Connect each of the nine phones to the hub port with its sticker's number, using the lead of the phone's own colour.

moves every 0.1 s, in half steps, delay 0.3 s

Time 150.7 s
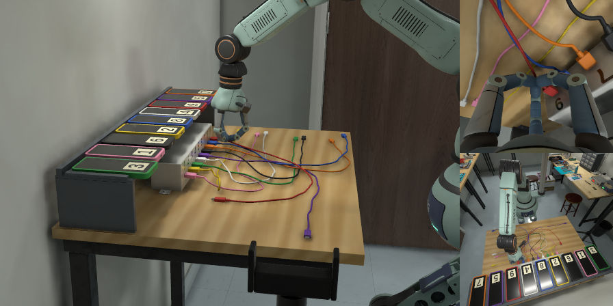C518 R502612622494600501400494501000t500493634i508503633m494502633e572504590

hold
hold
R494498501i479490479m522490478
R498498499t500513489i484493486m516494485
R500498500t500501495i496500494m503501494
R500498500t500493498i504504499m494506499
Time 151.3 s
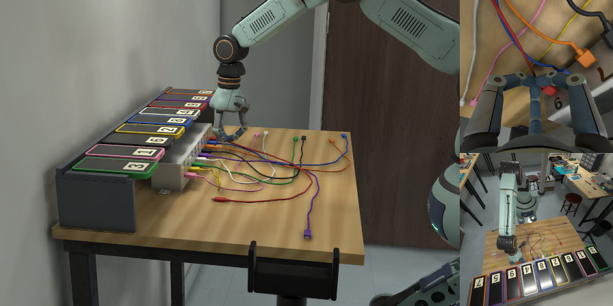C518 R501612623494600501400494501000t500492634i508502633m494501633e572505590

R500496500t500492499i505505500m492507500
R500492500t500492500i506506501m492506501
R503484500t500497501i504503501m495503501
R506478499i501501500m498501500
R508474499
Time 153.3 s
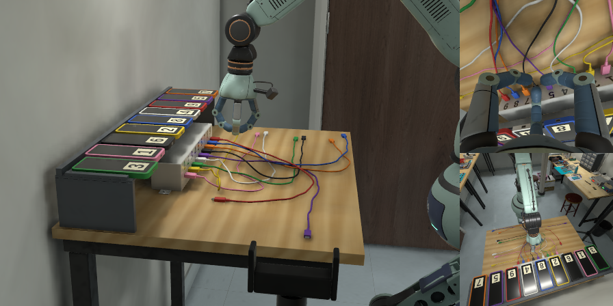C518 R507596585494600501415495447016t500484633i513508632m486508632e583486571

R491498425500462500500
R493498424501464498500
R494498422503462500500
R494496422502462501500
R493494419500464500500
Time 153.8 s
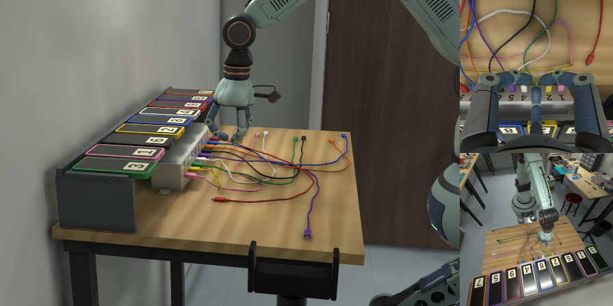C518 R505596565494600501440497420016t500484633i513508632m486508632e583486564

R496496419501466498500
R498500427501472498500
R498504440500478500500
R498512454500484500500
R499518467500490500500
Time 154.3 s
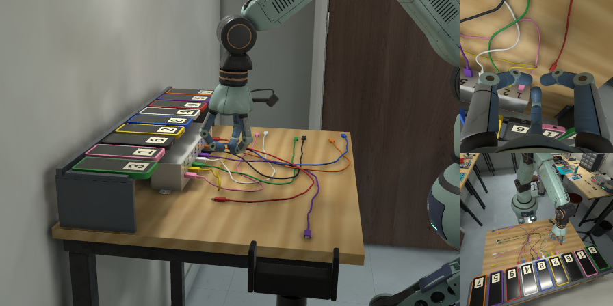C518 R504595543495600501471499404016t500484633i513508632m486508632e581487555

R500514483
hold
R500500500
hold
R500502500500498500500
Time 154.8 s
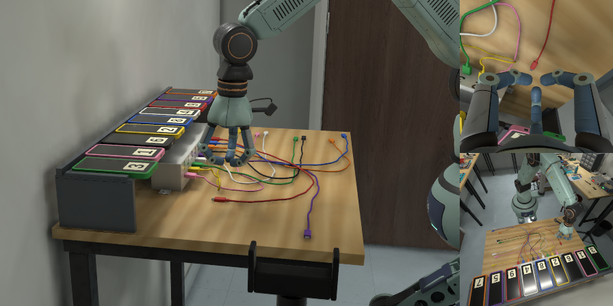C518 R504598531495600501484500401016t500484633i513508632m486508632e579490551

R504518498
R507536497
R510548497
R511552495500498500500
R511548495
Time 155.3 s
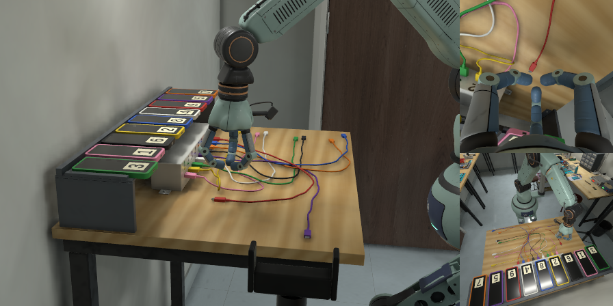C518 R504600531495600501485500401016t500484633i513508632m486508632e579490550

R507542497
R503536500
R500530500
R500524500
R500520500
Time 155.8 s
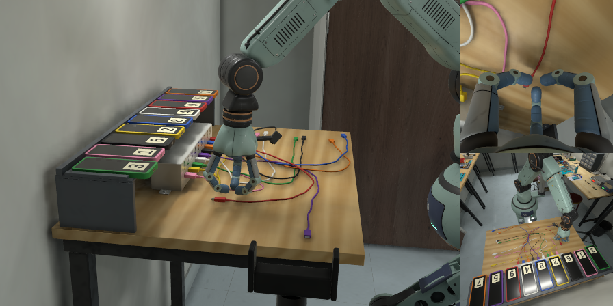C518 R507613530495600501486500401016t500484633i513508632m486508632e575495549

R500516500
R500512500
hold
R500506500i500500501
hold
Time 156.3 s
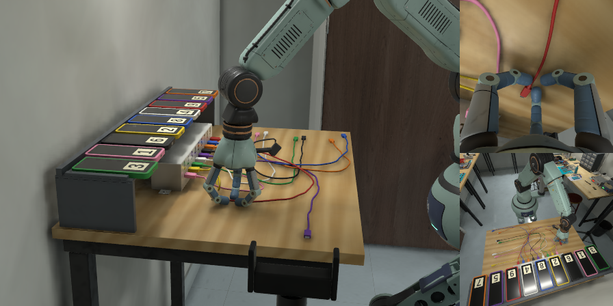C518 R507619530495600501486500401015t500484632i513508632m486508632e572498548

hold
Rt500504500i497498501m504498500
hold
Ri497498501
Rt500504500i497498501m504498500
Rt500504501m504498501
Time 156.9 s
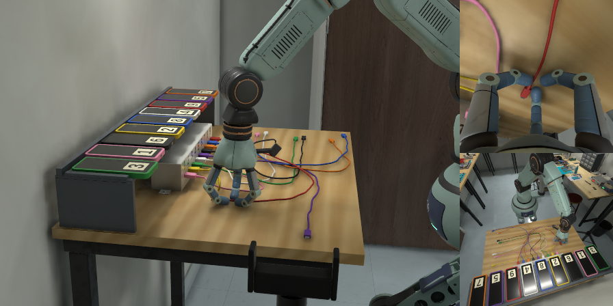C518 R507619530495600501486500401014t500485632i512507631m487508632e572498548

Ri497498502
Rt500504500i497498501m504497500
Rt500505500i496497500m505497500
Rt500501499i499500499m505496499
Rt500500499m505496499
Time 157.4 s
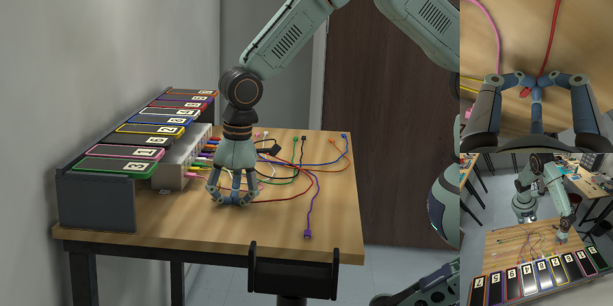C518 R507619530494600501486500401004t500490633i509505632m492505633e572498548

Rt500502499i498499499m502498498
Rt500508495i491494493m509494492
Rt500514490i483490486m516490485
Rt500518486i479487480m521487478
hold
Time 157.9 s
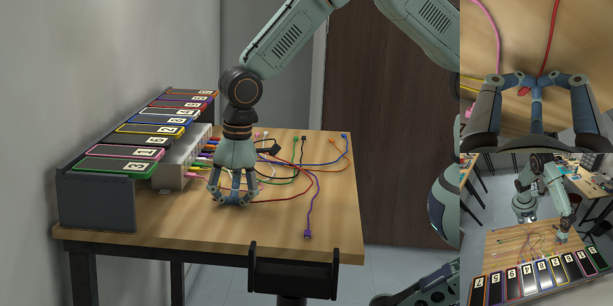C518 R507619530494600501486500401002t500490633i509505633m495504633e572498548

Rt500517487m520487479
hold
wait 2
R500500500
R500494500
R500484500t500515488i481489482m519487481
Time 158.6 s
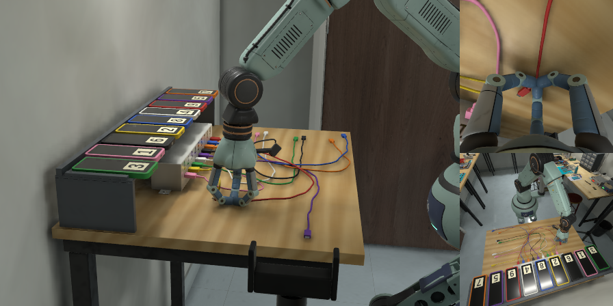C518 R507619530494600501486500401000t500492632i507505632m495505633e572498548

R500476500t500511492i486491488m514490487
R500472500t500508495i490494492m510492491
R500472500
R500482500
R500494500
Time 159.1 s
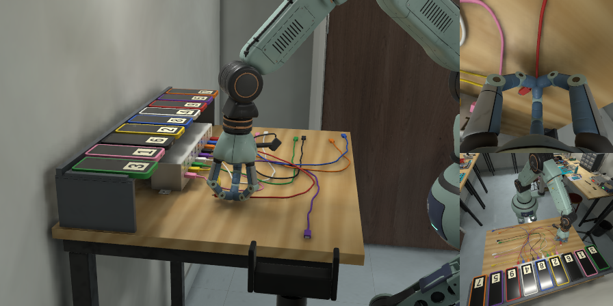C518 R507615530495600501486500401000t500492633i507505633m495505633e573496549

hold
hold
hold
R511490498
R521478498
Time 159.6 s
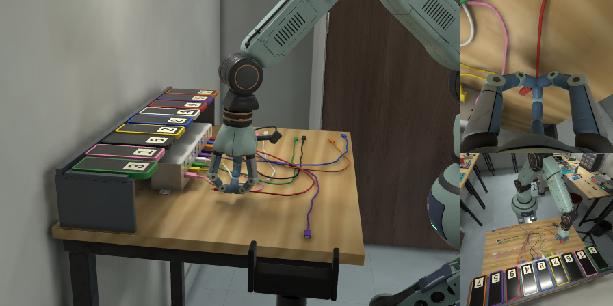C518 R507612530495600501486500401000t500492633i508505633m495505633e575494549

R526470501502496501500
R527462510502494501500
R528452527502492501500
R525444545502492501500
R517442566504490501500
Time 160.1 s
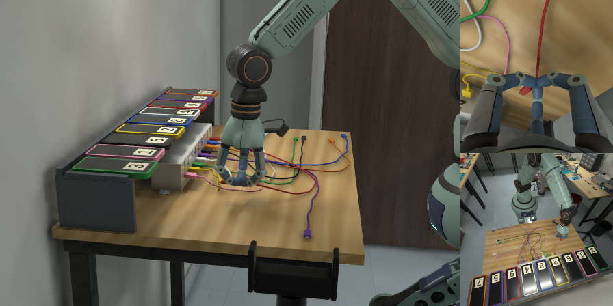C518 R511607530494600501487501401000t500492633i508505633m495505633e579490550

R508442582504486501500
R500448590504486501500t500509494i489493491m511491490
R499456595506486502500i490494492m510492491
R497466598505486503500t500510493i488493490m512491489
R497474601505486503500i489493491m511491490
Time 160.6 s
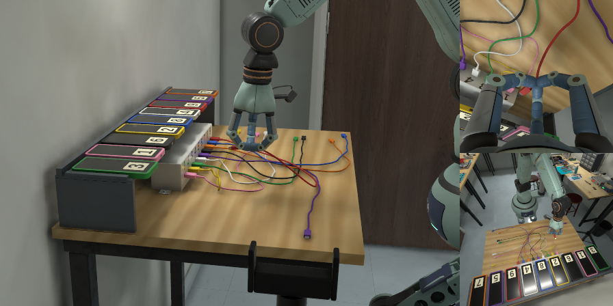C518 R516592547492600503498503400000t500492633i508505633m495505633e590480557

R498484604506484502500t500509494i490494492m510492491
R498490604506484502500t500510493i488493490m512491489
R497496605506484502500i489493491m511491490
R497500605506486502500t500511492i487492489m513490487
R497504605505486503500t500509494i489493491m511491490
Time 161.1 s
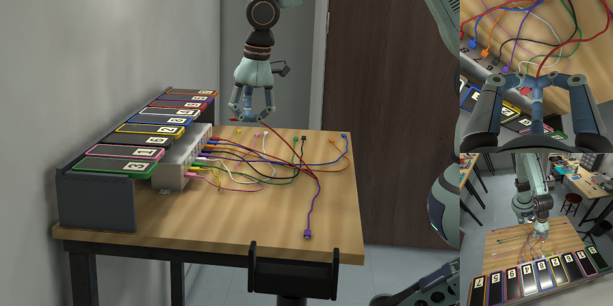C518 R515584575489599506512507401000t500492633i508505633m495505633e596477565

R496508603505486503500t500511492i487492489m513490487
R495510604505486503500t500509494i490494492m510492491
R496512603506486502500t500510493i488493490m512491489
R495514597506488502500t500509494i490494492m510492491
R491516592505490503500
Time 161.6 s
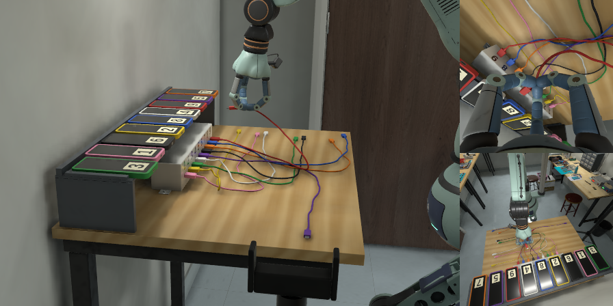C518 R513585604485599508525512404000t500492633i507505633m495505633e594479574

R483516579503492502500i489493491m511491490
R476516562503494502500
R470514542t500510493i488492490m512491489
R468510524
R472508512t500511492i487492489m513490488
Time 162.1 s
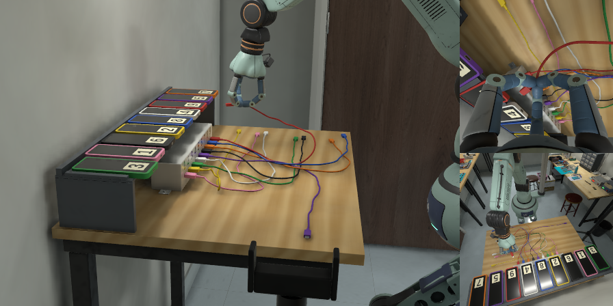C518 R510589629483598510535515407000t500492633i508505633m495505633e589485584

R477506505
R486504502
hold
Rm513490487
Ri486492488m514490487
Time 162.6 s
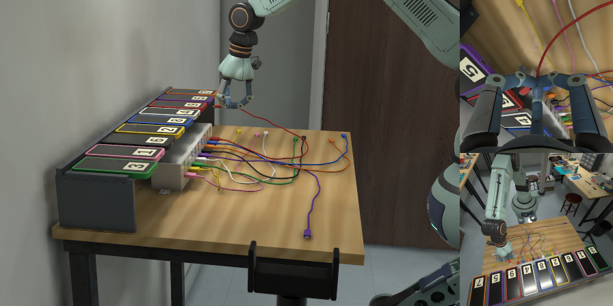C518 R503592634482598510535516408000t500492633i507505633m495505633e583492589

R498500499t500512491i486491487m514489486
R494500498506500502500i485491487m515489486
R490500497515500503500m515489485
R488502496518500503500t500513490i484491486
R488502496517500504500m516489484
R491502499i484490485m516488484
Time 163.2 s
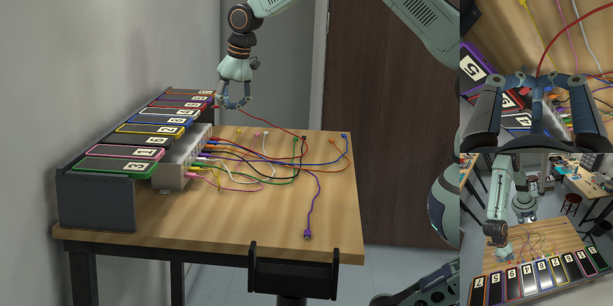C518 R502592634481597514535520408000t500492633i507505633m495505633e582492589

R493500500t500514490i483490485
R493500500t500514489i483490484m517488483
R493500500m517488482
R494500501t500515489i482489483m518487482
R494500501500502500500
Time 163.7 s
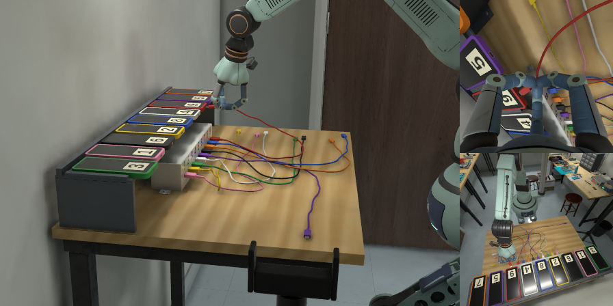C518 R499592634479595522534529411000t500492633i507505633m495505633e582492586

R495500497502510501500t500513490i484490485m516488484
R496500492502518501500t500509493i488493490m512491489
R496500492500522503500i489493491m511491490
R496500492500522503500t500511492i487492488m513490487
R494500491500524503500t500513490i485491486m515489485
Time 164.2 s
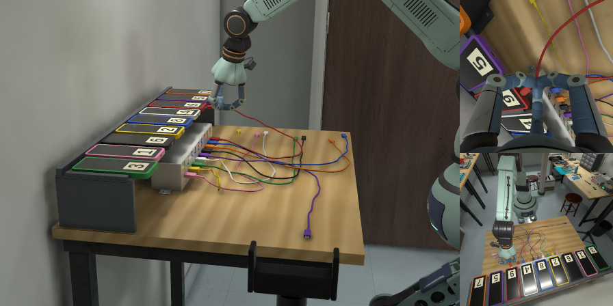C518 R498592633480595524530529409000t500492633i507505633m495505633e581493586

R493500490500524503500t500514489i483490484m517488483
R493500490500522503500t500516488i481488482m519486481
R493500493500520503500t500517486i479488479m520486478
R493500495500514500500
R494500498500506500500
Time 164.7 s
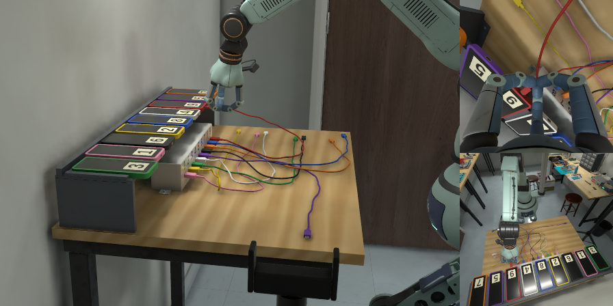C518 R497592631483595528509530405000t500493633i507505633m495505633e579493584

hold
hold
hold
R492500501
R489500502
R486500502
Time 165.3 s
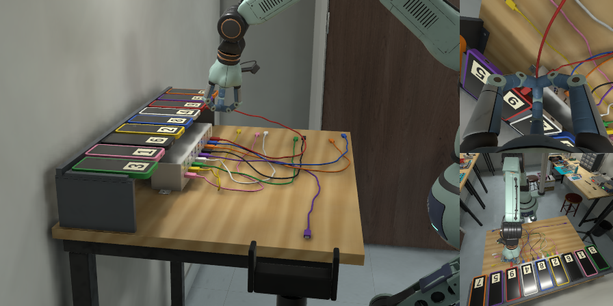C518 R497592630485594529501530404000t500493633i507505633m495506633e578494583

R486500502
R489500502
hold
hold
R494500501t500514488i481488482m518486481
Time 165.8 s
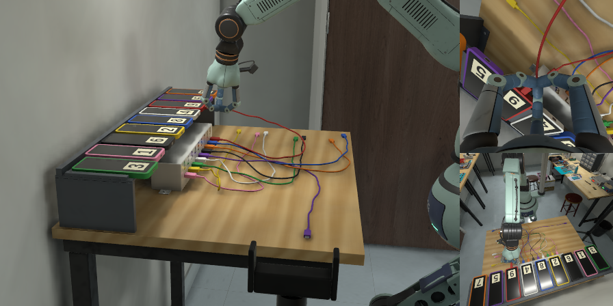C518 R496592630485595529501529404000t500493633i507505633m495506633e577495583

R498500499t500506494i490494491m509492490
R500500500t500495499i502500498m496499498
R500498500t500492500i506503500m492502499
R500496500t500492500i507504500m490503500
R504494498
R505486496t500498500i502501500
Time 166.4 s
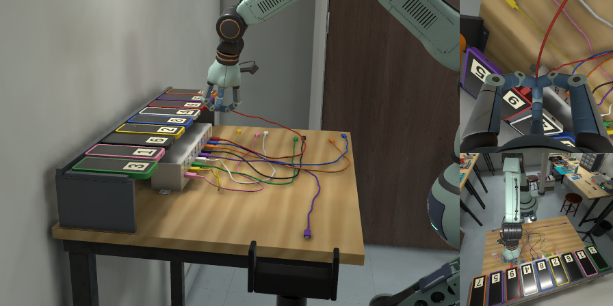C518 R496592630485594529501530404002t500490632i508505632m494505632e578494583

R507478493m499500500
R510474493t500501500m501500500
R516474494
R522472496497506500500
R529472501497514500500
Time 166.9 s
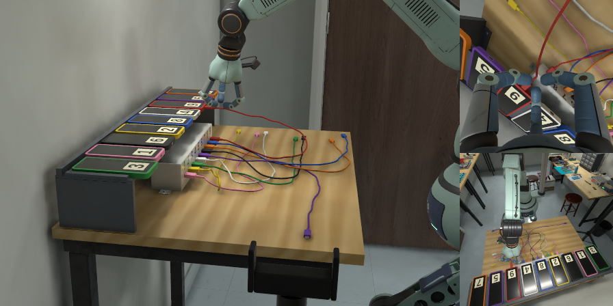C518 R497589629485594529501530405017t500484632i514508632m486508633e580492582

R534474504496522502500
R537478507495532504500
R537482509495536504500
R536484511493536503500
R534488511493534503500
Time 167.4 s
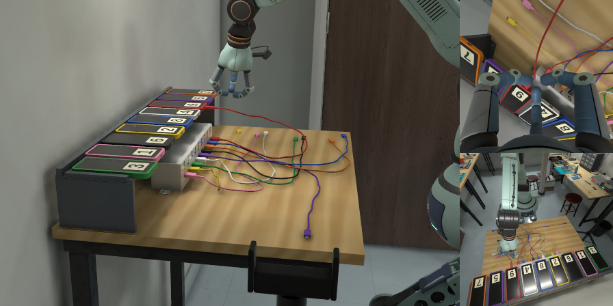C518 R505581629487595529488527404015t500485632i514508632m487508633e586486580

R532490510495534504500
R534492511495536504500
R532492513493536503500
R531494515493536503500
R530496516495534504500
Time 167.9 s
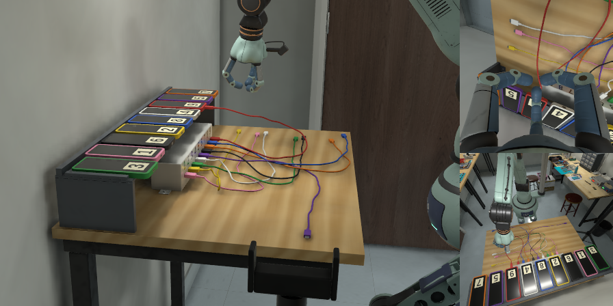C518 R515577632493596527456521413015t500485632i514508632m487508633e591482580

R528500515494534505500
R528502520492536504500
R524506522493536503500
R519510525493536503500
R513516526495534504500
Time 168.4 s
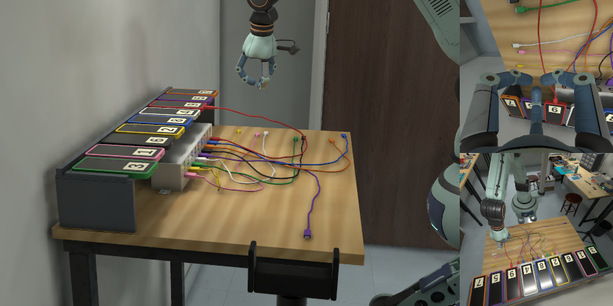C518 R523577636497597522428513432015t500485632i514508632m487508633e594480582

R508520527495534504500
R502522526493534503500
R497524525493536503500
R493528524495536504500
R490528525495534504500
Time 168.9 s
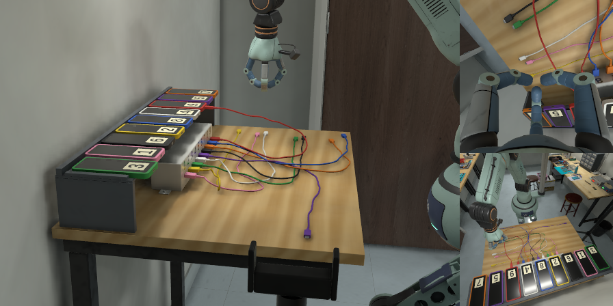C518 R527581643501599516409507459015t500485632i514508632m487508633e593483587

R490528525494534505500
R488530524494536505500
R488532524495536504500
R488534524495532504500
R489536522497524505500
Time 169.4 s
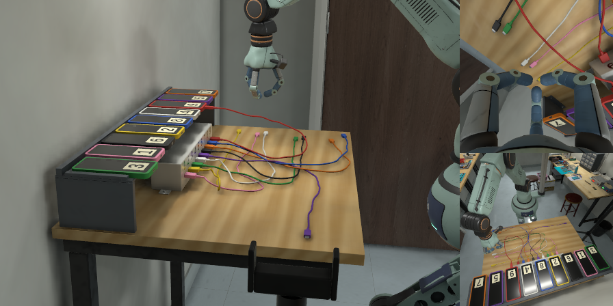C518 R525588649502600510400502492015t500485632i514508632m487508633e588490594

R491536516498518503500
R497522508
R500508503500502500500
hold
hold
